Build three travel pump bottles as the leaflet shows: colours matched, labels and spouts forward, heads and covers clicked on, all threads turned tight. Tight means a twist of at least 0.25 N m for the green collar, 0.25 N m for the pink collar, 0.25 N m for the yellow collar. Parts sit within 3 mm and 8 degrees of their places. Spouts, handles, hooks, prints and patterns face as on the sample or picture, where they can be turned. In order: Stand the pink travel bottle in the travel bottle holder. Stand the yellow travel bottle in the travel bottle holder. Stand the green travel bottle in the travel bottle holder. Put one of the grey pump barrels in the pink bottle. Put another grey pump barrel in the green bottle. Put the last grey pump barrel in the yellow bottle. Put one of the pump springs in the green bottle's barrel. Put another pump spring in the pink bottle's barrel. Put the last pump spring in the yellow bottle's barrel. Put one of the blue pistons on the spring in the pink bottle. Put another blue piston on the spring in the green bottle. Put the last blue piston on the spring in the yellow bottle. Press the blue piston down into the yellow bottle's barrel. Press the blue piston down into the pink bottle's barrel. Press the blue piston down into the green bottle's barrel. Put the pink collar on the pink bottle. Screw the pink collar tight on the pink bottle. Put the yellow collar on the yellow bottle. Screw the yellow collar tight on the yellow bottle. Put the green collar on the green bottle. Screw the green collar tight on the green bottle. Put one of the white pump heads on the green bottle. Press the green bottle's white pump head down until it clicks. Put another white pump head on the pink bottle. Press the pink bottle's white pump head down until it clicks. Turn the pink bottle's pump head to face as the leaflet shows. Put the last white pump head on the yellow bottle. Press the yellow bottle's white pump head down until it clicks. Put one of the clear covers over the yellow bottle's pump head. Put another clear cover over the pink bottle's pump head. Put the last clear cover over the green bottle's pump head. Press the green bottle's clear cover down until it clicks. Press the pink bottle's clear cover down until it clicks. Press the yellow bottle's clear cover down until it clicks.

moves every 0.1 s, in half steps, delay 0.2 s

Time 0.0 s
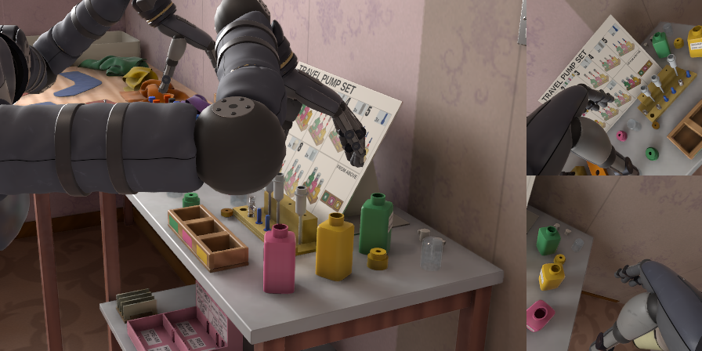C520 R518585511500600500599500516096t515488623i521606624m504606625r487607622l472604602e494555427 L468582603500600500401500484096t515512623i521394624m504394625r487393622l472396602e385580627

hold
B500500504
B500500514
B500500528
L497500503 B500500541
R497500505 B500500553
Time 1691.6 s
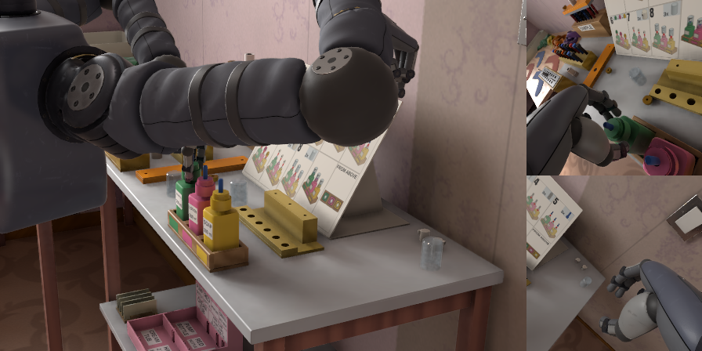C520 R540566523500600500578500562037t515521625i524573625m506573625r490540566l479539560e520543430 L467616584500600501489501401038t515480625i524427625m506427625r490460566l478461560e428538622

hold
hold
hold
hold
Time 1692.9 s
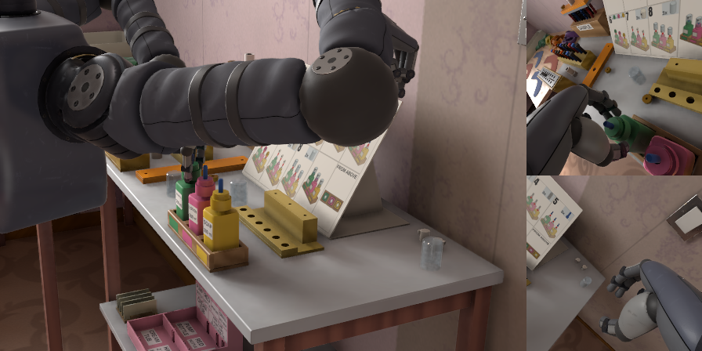C520 R540566523500600500578500562037t515521625i524573625m506573625r490540566l479539560e520543430 L467616584500600500488500401038t515480625i524427625m506427625r490460566l478461560e427538622

hold
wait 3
L500500500500498500500
L500500498498498500500
hold
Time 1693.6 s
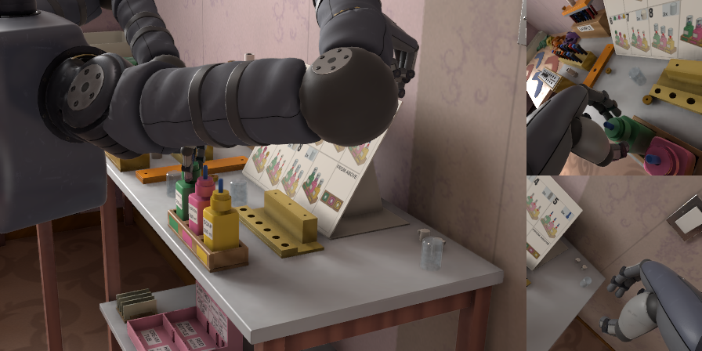C520 R540566523500600500578500562037t515521625i524573625m506573625r490540566l479539560e520543430 L467616584500600501488501401038t515480625i524427625m506427625r490460566l478461560e428538622

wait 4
L500500502
hold
hold
L498500500
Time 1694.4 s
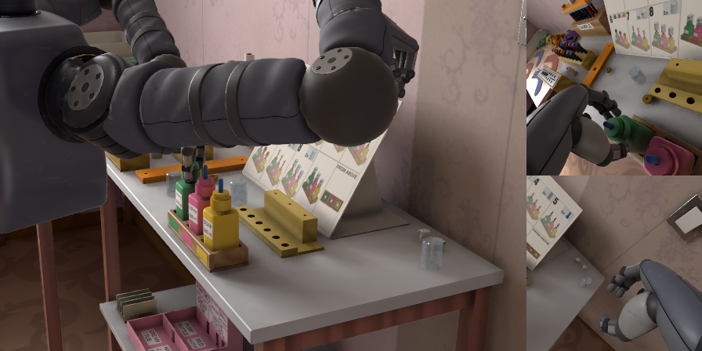C520 R540566523500600500578500562037t515521625i524573625m506573625r490540566l479539560e520543430 L467616584500600500489500401038t515480625i524427625m506427625r490460566l478461560e428538622

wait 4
L500500500502502500500
hold
hold
hold
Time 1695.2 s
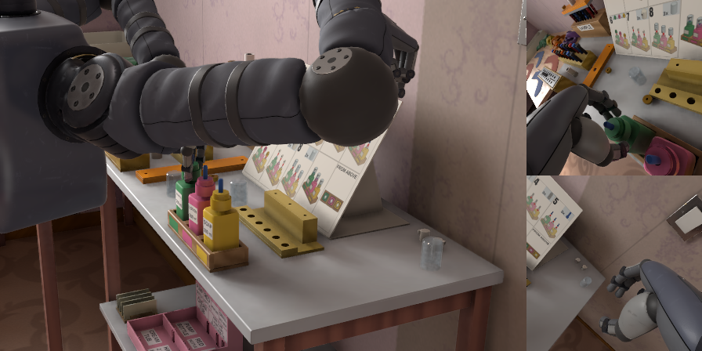C520 R540566523500600500578500562037t515521625i524573625m506573625r490540566l479539560e520543430 L467616584500600500488500401038t515480625i524427625m506427625r490460566l478461560e428538622

L500498498
hold
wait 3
L500500500498498500500
hold
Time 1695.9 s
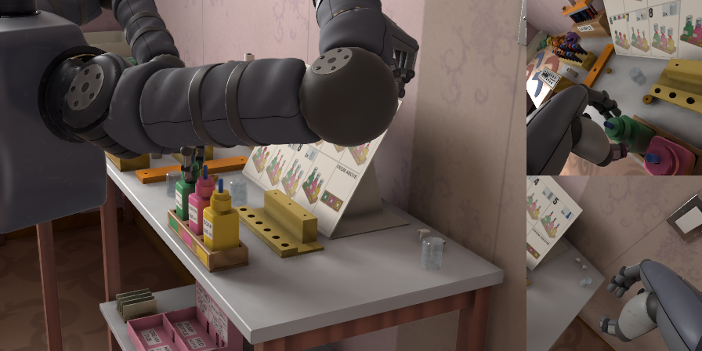C520 R540566523500600500578500562037t515521625i524573625m506573625r490540566l479539560e520543430 L467616584500600501488501401038t515480625i524427625m506427625r490460566l478461560e428538622

hold
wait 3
L500502500
L500502502
hold
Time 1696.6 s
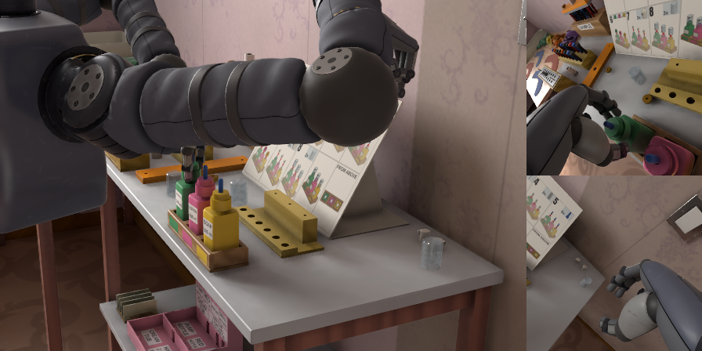C520 R540566523500600500578500562037t515521625i524573625m506573625r490540566l479539560e520543430 L467616584500600500489500401038t515480625i524427625m506427625r490460566l478461560e428538622

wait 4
L498498500
L498498500500502500500
hold
hold
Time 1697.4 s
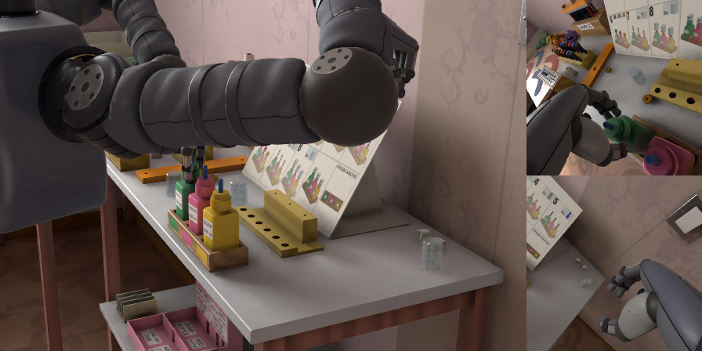C520 R540566523500600500578500562037t515521625i524573625m506573625r490540566l479539560e520543430 L467616584500600500489500401038t515480625i524427625m506427625r490460566l478461560e428538622

hold
hold
L500500498502500501500
hold
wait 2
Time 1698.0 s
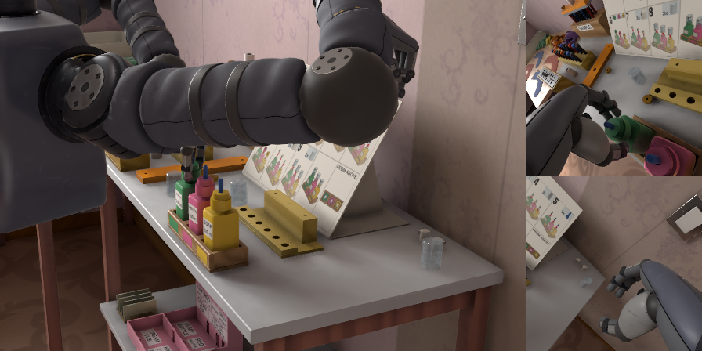C520 R540566523500600500578500562037t515521625i524573625m506573625r490540566l479539560e520543430 L467616584499600501488501401038t515480625i524427625m506427625r490460566l478461560e428538622

hold
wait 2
L500500500500498498500
hold
L500502502498500499500
